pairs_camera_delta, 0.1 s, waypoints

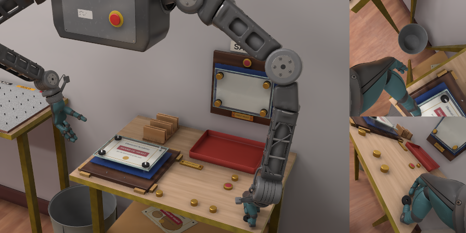R 239 332 1555, -1 88 47, -8 -47 88, 19, tips 17 23 106, 17 71 108, 6 44 74, -10 40 66. L -373 49 1864, 78 62 -8, 47 -66 -59, 96, tips 15 12 123, 24 -106 124, 6 -106 125, -10 -41 66. Base. Camera 1025, 1 -88 -47

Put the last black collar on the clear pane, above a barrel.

R: position x=+0 y=+4 z=+3 rotation rx=-0.3 ry=+0.0 rz=+0.5 grip=-6 thumb thumb_x=+0 thumb_y=+3 thumb_z=+0 index index_x=+1 index_y=-6 index_z=+0 middle middle_x=+0 middle_y=+0 middle_z=+0 ring ring_x=+0 ring_y=+0 ring_z=+0 | L: position x=+0 y=+0 z=-1 thumb thumb_x=+0 thumb_y=+0 thumb_z=+0 index index_x=+0 index_y=+0 index_z=+1 middle middle_x=+0 middle_y=+0 middle_z=+0 ring ring_x=+0 ring_y=+0 ring_z=+0 | base forward=+0 left=+0 turn_left=+0.1
